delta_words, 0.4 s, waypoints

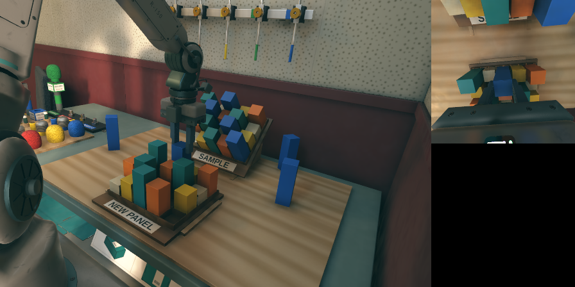R -69 275 636, 0 100 0, 84 0 -55, 37. Base. Camera 408, 3 38 92, 100 -7 0

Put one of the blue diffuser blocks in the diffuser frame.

R down 1 open 23 B500500500
